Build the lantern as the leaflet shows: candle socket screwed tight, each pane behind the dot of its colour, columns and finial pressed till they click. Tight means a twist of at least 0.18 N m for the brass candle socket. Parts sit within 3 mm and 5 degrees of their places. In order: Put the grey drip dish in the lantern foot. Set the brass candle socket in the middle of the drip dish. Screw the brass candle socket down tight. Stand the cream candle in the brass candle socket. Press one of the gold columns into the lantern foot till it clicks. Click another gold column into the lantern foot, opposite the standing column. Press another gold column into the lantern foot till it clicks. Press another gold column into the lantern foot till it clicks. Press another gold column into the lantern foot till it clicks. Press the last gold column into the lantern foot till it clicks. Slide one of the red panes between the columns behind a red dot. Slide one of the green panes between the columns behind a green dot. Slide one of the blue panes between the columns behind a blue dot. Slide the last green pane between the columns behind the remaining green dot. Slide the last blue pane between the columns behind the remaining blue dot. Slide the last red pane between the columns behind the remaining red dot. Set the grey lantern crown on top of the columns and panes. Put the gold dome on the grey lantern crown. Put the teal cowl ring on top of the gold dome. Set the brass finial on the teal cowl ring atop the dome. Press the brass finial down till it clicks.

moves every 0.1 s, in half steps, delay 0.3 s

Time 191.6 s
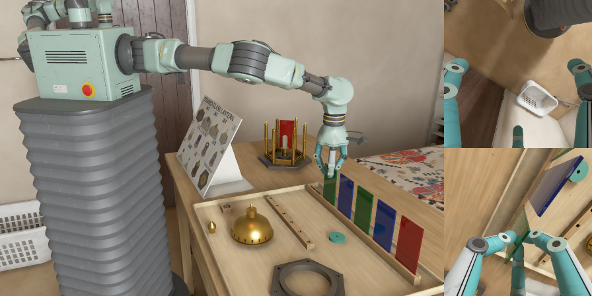C521 R584613491500600500404500471008t500489648i510506648m489507647e522528468 L382541643500600500490500401142t500582647i571459647m429459647e313494637

Rt500503499i498498499m502499499
Rt500508497i493496497m505496496
Rt500511495i488493494m509494493
Rt500512494i487492492m512491491
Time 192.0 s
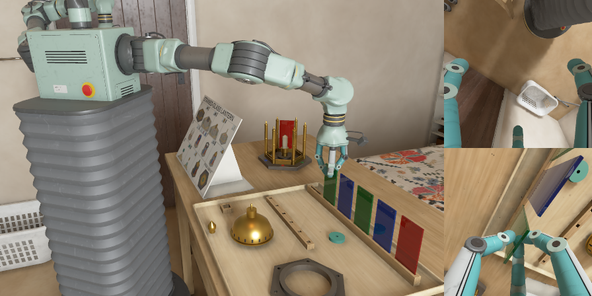C521 R584613491500600500404500471006t500487647i509506646m492505647e522528468 L382541643500600500490500401142t500582647i571459647m429459647e313494637

Ri489492493
Ri490492493
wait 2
R497476499
R496458501
R493438511500504500500i491491493m510491493e493482492
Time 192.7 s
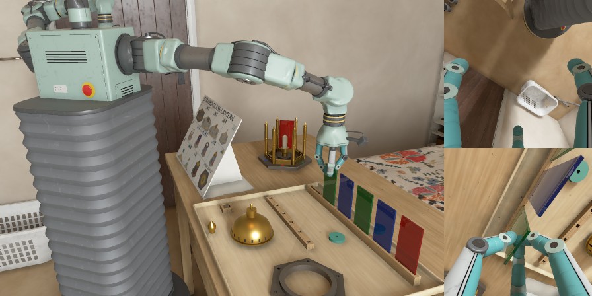C521 R584613491500600500404500471002t500490646i506505646m494505646e522528468 L382541643500600500490500401142t500582647i571459647m429459647e313494637

R489430524500508500500
R480430557500516500500
R471434589497522499500
R464440614497528499500
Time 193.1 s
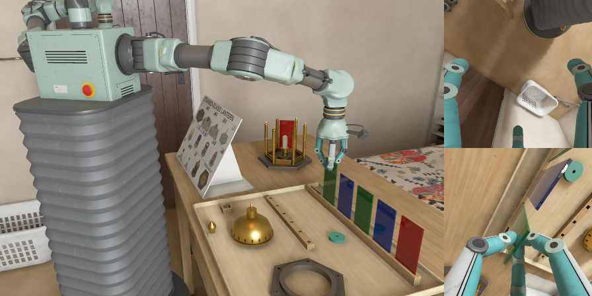C521 R583607492500600500404500472002t500489646i506504645m494505646e521526467 L382541643500600500490500401142t500582647i571459647m429459647e313494637

R460444626497532499500
R460446626500534500500i491490493m509490493e526498536
R458446626500534500500e530508543
R460446626502534499500e532508549
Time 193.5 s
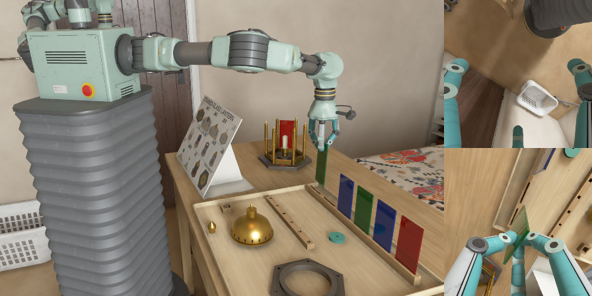C521 R578596509501600499401501487001t500489646i506504645m494504646e522521469 L382541643500600500490500401142t500582647i571459647m429459647e313494637

R460446626499532498500e538504561
R460446626499532498500e541506571
R458446626499532498500
R458446628500534500500
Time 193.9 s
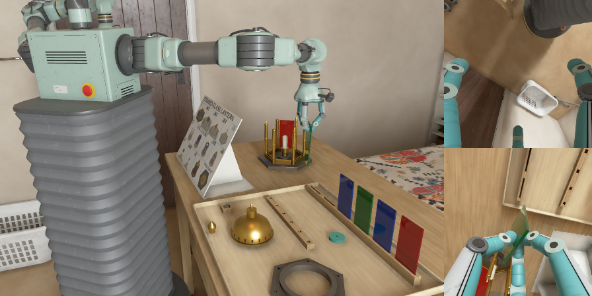C521 R573588528501600499400502504001t500489647i506504645m493504646e526522474 L382541643500600500490500401142t500582647i571459647m429459647e313494637

R458446626500534500500
R458446626499534498500t500512494i492490494m508491494
R460446626499532498500
R460446626501532497500
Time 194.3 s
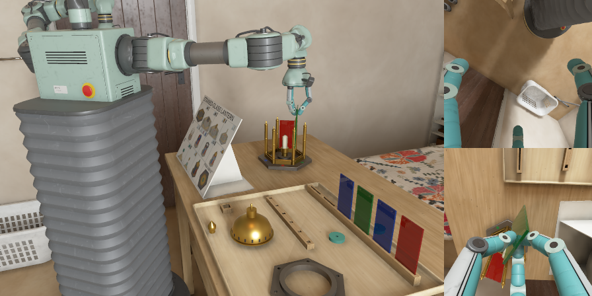C521 R566580549502600498403502523001t500489647i506504645m493504646e532523485 L382541643500600500490500401142t500582647i571459647m429459647e313494637

R460446626501532497500
R458446626501532497500
R458448626499534498500e511490635 Le503500501
R458446626499534498500e502470634 Le503500501
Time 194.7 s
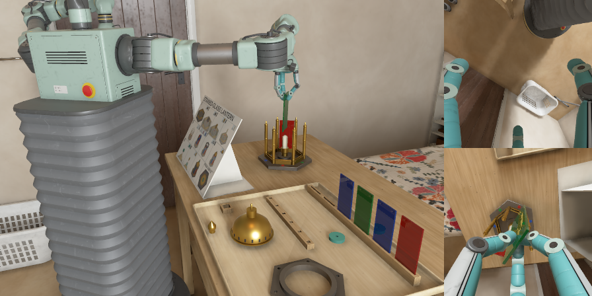C521 R560571570502600497409503541002t500489647i506504646m493504646e538525503 L382541643500600500490500401142t500582647i571459647m429459647e313494637

R459452624499532498500e494456628
R462480613501530497500e490470614
R467522596501524497500e488496596
R477574562501516497500i493490493m507490494
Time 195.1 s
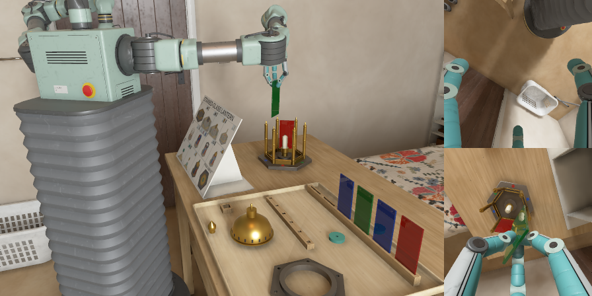C521 R554563592503600497418504558002t500489647i506504646m493504646e541525524 L382541643500600500490500401142t500582647i571459647m429459647e313494637

R488610529
R495630506
R497638497
R497636497t500513493i494490494
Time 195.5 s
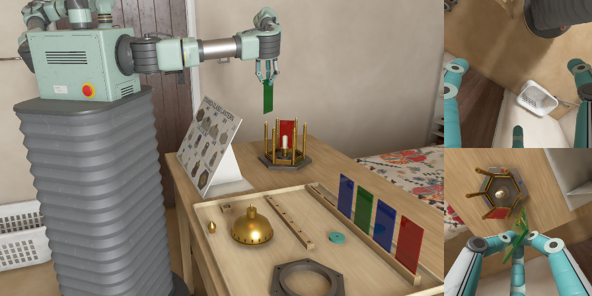C521 R549568607504600496427505568002t500489647i506504645m493504646e539522540 L382541644500600500490500401142t500582647i571459647m429459647e313494637

R497630499
R497606499
R497580499
R497544499
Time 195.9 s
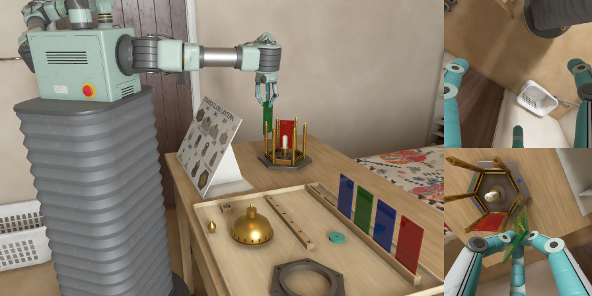C521 R549591607504600496427505568002t500489647i506504645m493504646e539533539 L382541643500600500490500401142t500582647i571459647m429459647e313494637

Rm506491495
hold
hold
hold
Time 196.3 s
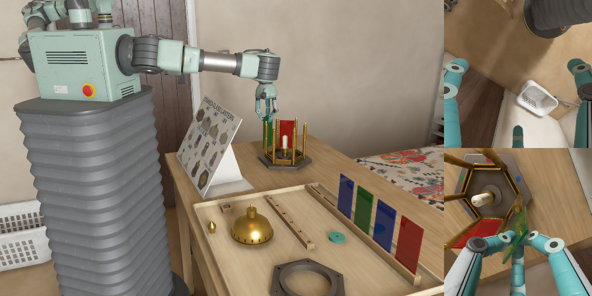C521 R549605608504600496427505568002t500489647i506504645m493504646e538541539 L382541643500600500490500401142t500582647i571459647m429459647e313494637

R502498493497500499500
R508498487 L497498499
R513498481i495489495
R515498481497500499500
R512500484
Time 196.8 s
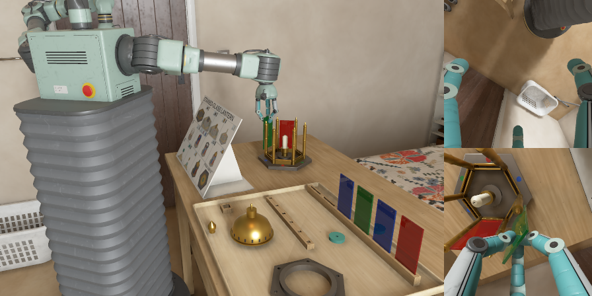C521 R550605607504600496427506568002t500489647i506504645m493504646e538541539 L382541643500600500490500401142t500582647i571459647m429459647e313494637

R509502489t500512494i488493493m513493492
hold
hold
hold
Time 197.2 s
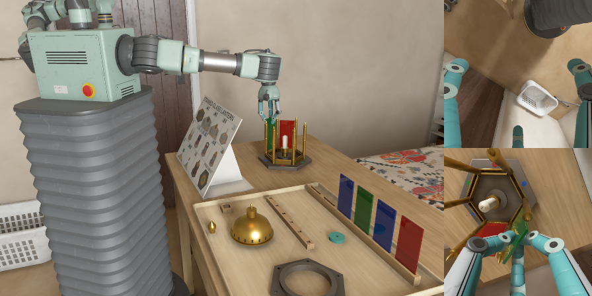C521 R552606604504600495427507568001t500489647i506504646m493504646e539541538 L382541643500600500490500401142t500582647i571459647m429459647e313494637

R497496497
hold
hold
R497496497
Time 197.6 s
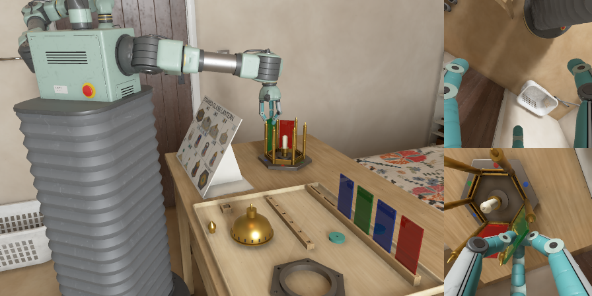C521 R553606604504600495427507568001t500489647i506504646m494504646e539541538 L382541643500600500490500401142t500582647i571459647m429459647e313494637

R496498495
hold
hold
hold
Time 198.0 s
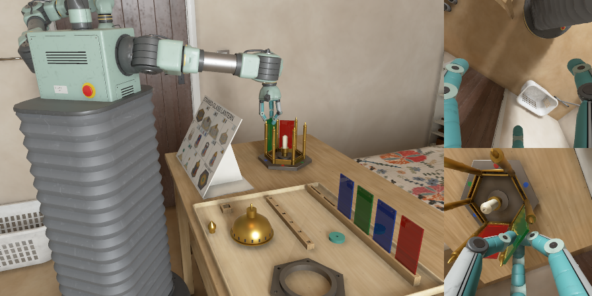C521 R553606604504600495427507568001t500489647i506504646m494504646e539541537 L382541643500600500490500401142t500582647i571459647m429459647e313494637

R497494499500498500500
R498494501
hold
hold
hold
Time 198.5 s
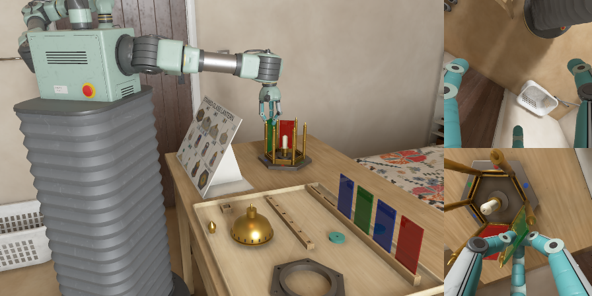C521 R553607604504600495427507568001t500489647i506504646m494504646e539541537 L382541643500600500490500401142t500582647i571459647m429459647e313494637

R497498499
R497502499
R497506499
R496510499
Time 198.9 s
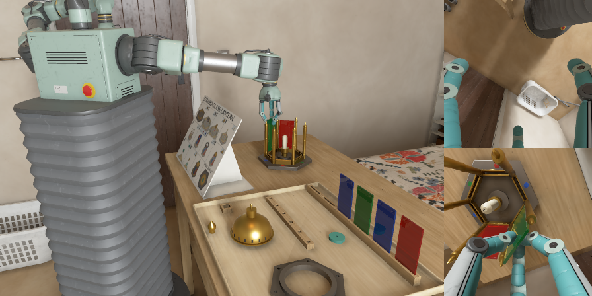C521 R553606604504600495426507567001t500489647i506504646m494504646e539541537 L382541643500600500490500401142t500582647i571459647m429459647e313494637

R497512499
R497516499
R497516497
R497514497i489491492m512491492
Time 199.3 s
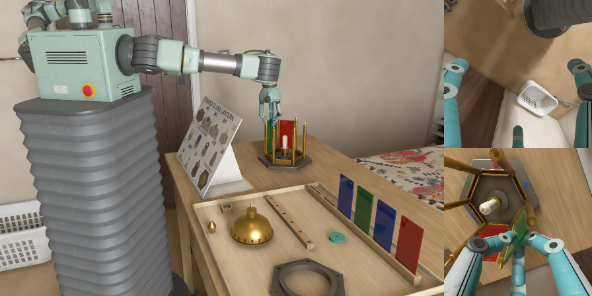C521 R553608604504600495426507567001t500489647i506504646m494504646e539542538 L382541643500600500490500401142t500582647i571459647m429459647e313494637

hold
R497500499
hold
hold
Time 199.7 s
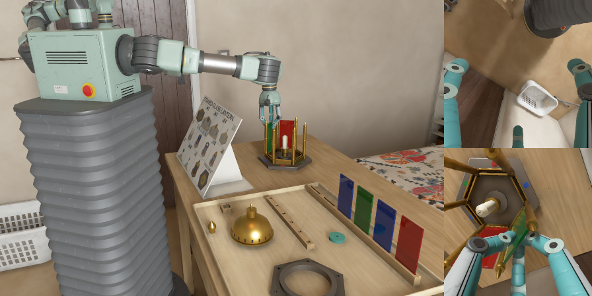C521 R553611604504600495426507567001t500489647i506504646m494504646e538543538 L382541643500600500490500401142t500582647i571459647m429459647e313494637

R497498499
R496498499t500509496i492494494m509494494
Rt500503498i497498498m503498498
Rt500499500i501500500m499500500
Rt500498500i502501500m498501500
Rt500497500i503501500m497501500
R497496499
Ri502501500
Rt500501500i502501500m498501500
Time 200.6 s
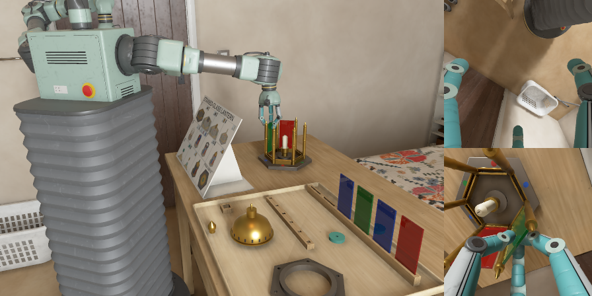C521 R552611604504600495426507567005t500487647i507505646m492505646e538543538 L382541643500600500490500401142t500582647i571459647m429459647e313494637

R497496499t500501500i502501501
Ri502501501
Rt500496500i505502501m495503501
Rt500493500i507504501m493504501
Ri506503500
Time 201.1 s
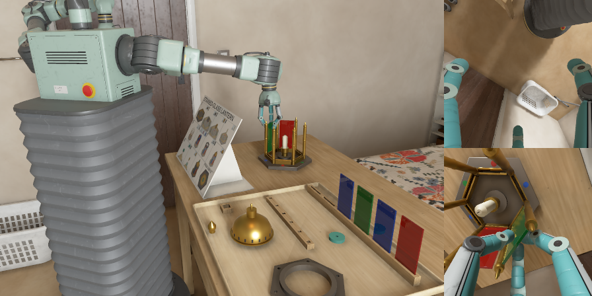C521 R552611604504600495426507567010t500486647i510507646m489506646e538543538 L382541643500600500490500401142t500582647i571459647m429459647e313494637

Ri504502500m496502500
hold
hold
hold
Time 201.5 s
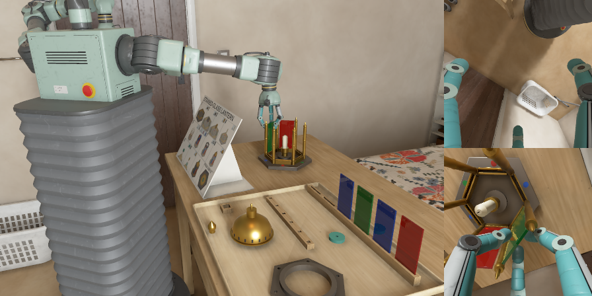C521 R552611604504600495426507567024t500480647i517510647m483510647e538543538 L382541643500600500490500401142t500582647i571459647m429459647e313494637

hold
R497478499
R497460499
R497442499
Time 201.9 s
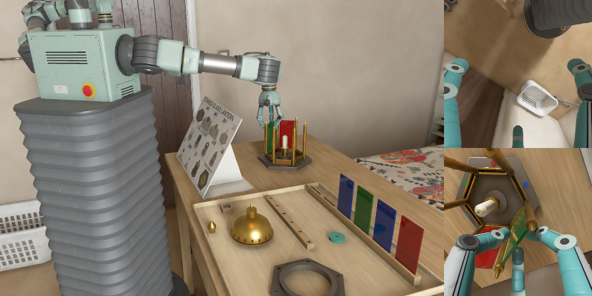C521 R552611604504600495426507567026t500479647i518510647m482511647e538543538 L382541643500600500490500401142t500582647i571459647m429459647e313494637

R500436492
R505432469500494500500
R514436439501488502500
R524454404501480502500
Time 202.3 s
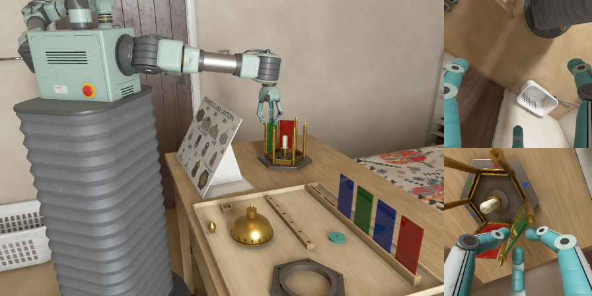C521 R553604604504600495426507567026t500479647i518510647m482511647e539540537 L382541643500600500490500401142t500582647i571459647m429459647e313494637

R530476382501474502500
R534494368501470502500
R533502366501470504500
R533502366501470504500
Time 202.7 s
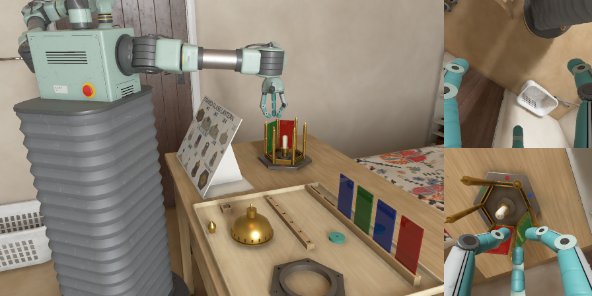C521 R556596591504600495420506560026t500479647i518510647m482511647e541534524 L382541643500600500490500401142t500582647i571459647m429459647e313494637

R533502366499470503500
R533502366499470503500
R533502366501470502500
R535502365501470502500
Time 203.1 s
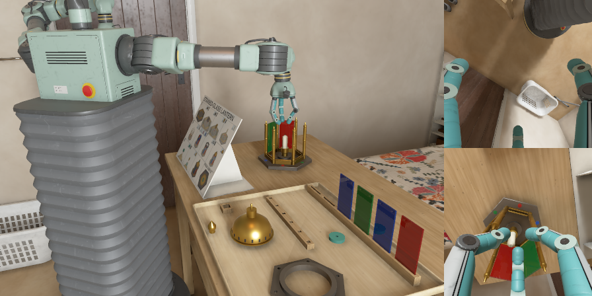C521 R561597572503600497412504547026t500479647i518510647m482511647e540530509 L382541643500600500490500401142t500582647i571459647m429459647e313494637

R535502365501470502500
R535502365501470502500
R533502366501470502500e467472435
R533502366501470502500e466476439
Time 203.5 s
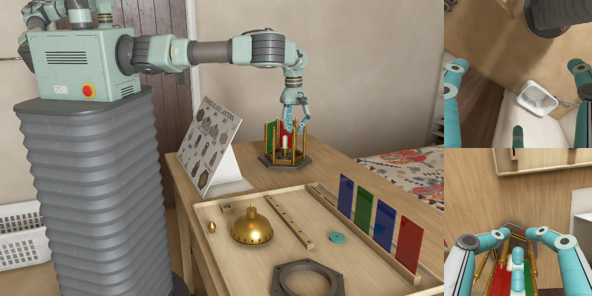C521 R567598550503600497405503531026t500479647i518510647m482511647e535523492 L382541643500600500490500401142t500582647i571459647m429459647e313494637

R535502365501470502500e466482444
R535502365501470502500
R535502365501470502500
R533502366503470501500
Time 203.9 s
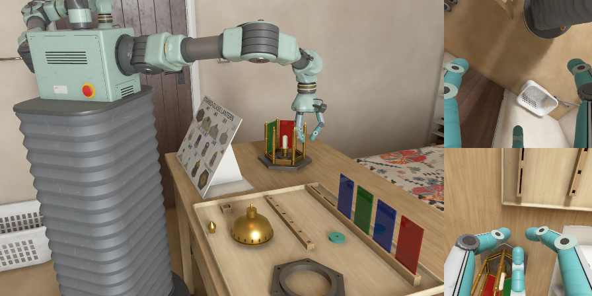C521 R574599528502600498401502514026t500479647i518510647m482511647e529517480 L382541643500600500490500401142t500582647i571459647m429459647e313494637

R533502366502470499500
R533502366502470499500e484504476
R535502365500470500500e491514484
R534504368501470502500e498520494
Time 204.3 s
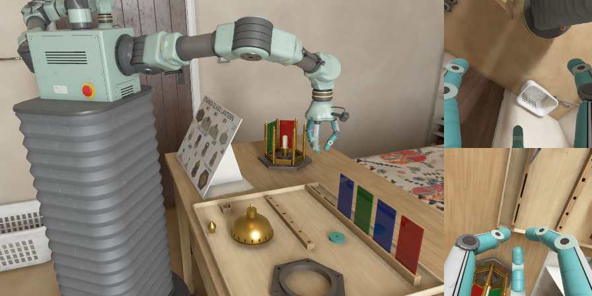C521 R580600503500600499400500495026t500479647i518510647m482511647e523514471 L382541643500600500490500401142t500582647i571459647m429459647e313494637

R532506375501472502500e505526503
R524514402500478500500e506530505
R516518432499484498500
R508516464
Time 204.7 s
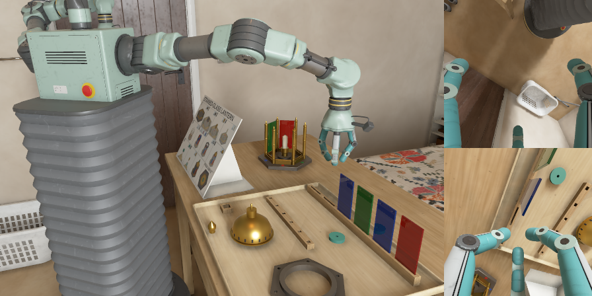C521 R586601481499600500402499478026t500479647i518510647m482511647e522516469 L382541643500600500490500401142t500582647i571459647m429459647e313494637

hold
hold
R497496499500500500500
hold
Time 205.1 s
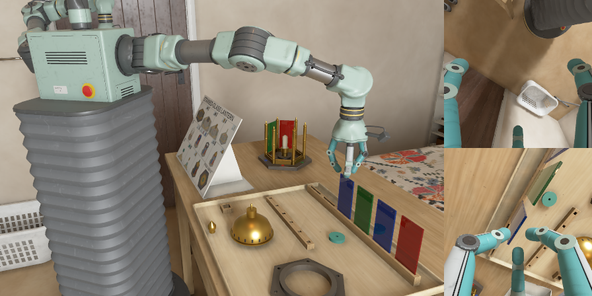C521 R589604472500600500404500471026t500479647i518510647m482511647e523520470 L382541643500600500490500401142t500582647i571459647m429459647e313494637

hold
hold
R497512499
R497526499
R497540499
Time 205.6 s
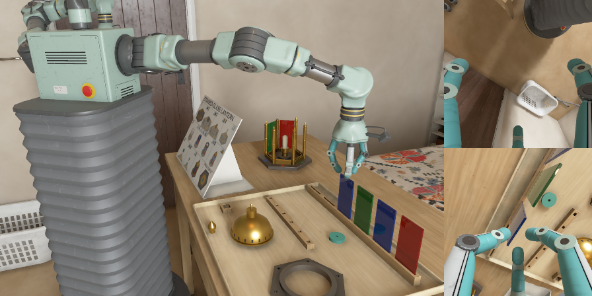C521 R589604472500600500404500471026t500479647i518510647m482511647e523520470 L382541643500600500490500401142t500582647i571459647m429459647e313494637

R498540501
R498534501
R497524499
hold
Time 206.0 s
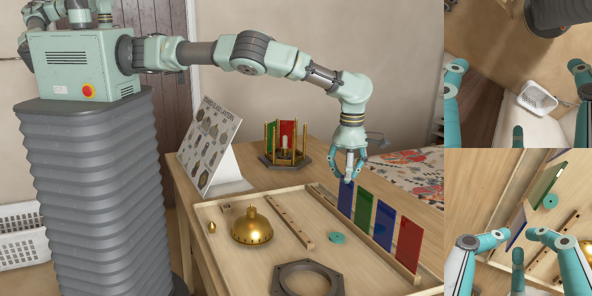C521 R589609472500600500404500472026t500479647i518510647m482511647e524522471 L382541643500600500490500401142t500582647i571459647m429459647e313494637

R496504499
hold
Rt500505500i496498500m504498500
Rt500506500i496497500m505497500
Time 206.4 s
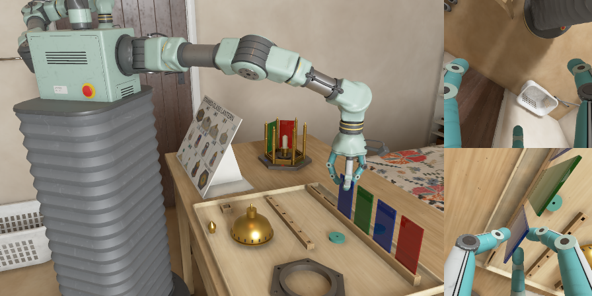C521 R589613472500600500404500472026t500479647i518510647m482511647e525525472 L382541643500600500490500401142t500582647i571459647m429459647e313494637

Rt500506500i495497500
Rt500506500i495497500m505497500
Rt500506500i495497500m505497500
Rt500506500i495497500m505497500
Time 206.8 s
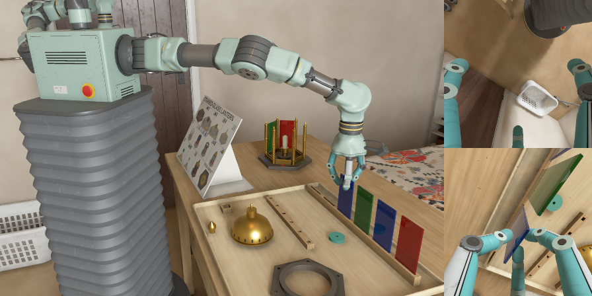C521 R589613472500600500404500471016t500485647i514508647m486508647e525525472 L382541643500600500490500401142t500582647i571459647m429459647e313494637

Rt500501499i495497499m505497499
Rt500503499i497498499m502498499
Rt500507497i493496496m507496496
Rt500512494i490493493m510493493
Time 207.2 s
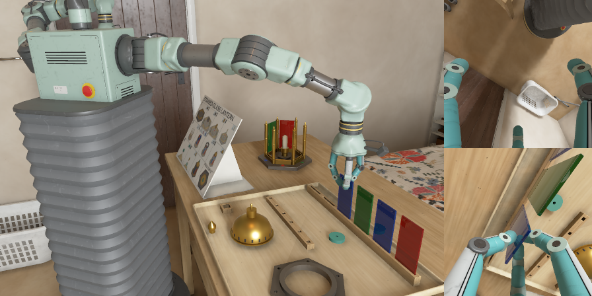C521 R589613472500600500404500471008t500489648i511506648m489506648e525525472 L382541643500600500490500401142t500582647i571459647m429459647e313494637

Rt500513493i488491491m513491491
R497496499m510491492
Ri489492493m511492493
Ri489492493m511492493
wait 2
R497478499
